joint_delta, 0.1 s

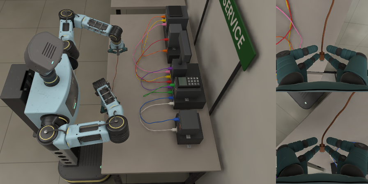R joints 95 1 -106 117 80 -87 64, 289 32 94, 20 -15 -97, 61 79 0, 17, tips 19 -17 109, 19 17 109, -19 14 129, -19 -13 130. L joints 101 106 -107 129 70 -93 30, 308 469 125, -2 25 -97, -99 -11 -1, 17, tips 19 17 109, 19 -16 109, -19 -14 129, -19 13 130. Torso joints 741. Base. Camera 416 -576 1270, 2 53 -85, 100 -2 1

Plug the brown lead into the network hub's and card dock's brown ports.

R550577552520543482362501t500500500i500500500m500486494r500514494 L526407544531550461439501t500500500i500500500m500513495r500487495 B500500500
